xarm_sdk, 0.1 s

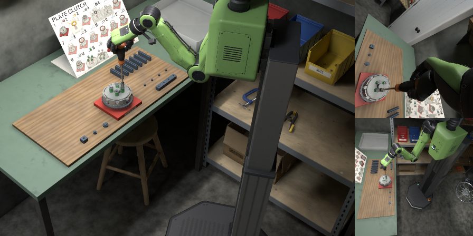R 497 -202 1168, 19 -39 -90, 90 43 1, 24, tips 14 26 124, 23 63 125, 6 66 125, -10 44 55. Base. Camera -8 1325 2317, 12 -72 -69, -98 -20 4
arm.set_servo_cartesian([497.2, -201.6, 1167.6, 179.7, 26.0, 115.3])
arm.set_gripper_position(213)
arm.move_thumb(14.4, 25.5, 124.1)
arm.move_index(22.9, 63.3, 124.7)
arm.move_middle(6.2, 65.9, 125.5)
arm.move_ring(-10.0, 43.8, 55.3)
base.move(0.0, 0.0, 0.0)

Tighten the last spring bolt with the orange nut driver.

arm.set_servo_cartesian([497.5, -205.4, 1168.2, 179.2, 29.8, 117.9])
arm.set_gripper_position(78)
arm.move_thumb(14.8, 41.3, 120.2)
arm.move_index(22.0, 56.3, 122.8)
arm.move_middle(5.9, 57.8, 122.3)
arm.move_ring(-10.0, 43.9, 55.3)
